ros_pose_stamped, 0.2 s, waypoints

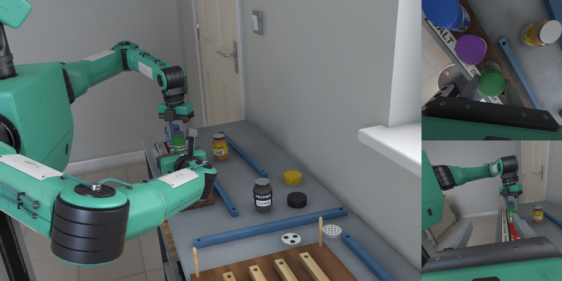R 445 20 200, -37 93 -1, 93 37 -1, 84. L 437 307 117, 1 1 -100, 89 -45 0, 53. Base. Camera 585 -1003 639, -3 92 -38, 100 0 -9
right_pose: {position: {x: 0.4445, y: 0.0197, z: 0.2000}, orientation: {x: -0.400, y: -0.586, z: -0.394, w: 0.584}}
right_gripper: {position: 0.0842}
left_pose: {position: {x: 0.4367, y: 0.3068, z: 0.1175}, orientation: {x: -0.853, y: -0.522, z: -0.005, w: 0.001}}
left_gripper: {position: 0.0527}
base: {forward: 0.0000, left: 0.0000, turn_left: 0.000}

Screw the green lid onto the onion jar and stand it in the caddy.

right_pose: {position: {x: 0.4444, y: 0.0196, z: 0.2000}, orientation: {x: -0.400, y: -0.586, z: -0.394, w: 0.584}}
left_pose: {position: {x: 0.4368, y: 0.3069, z: 0.1153}, orientation: {x: -0.853, y: -0.522, z: -0.005, w: 0.001}}
left_gripper: {position: 0.0426}
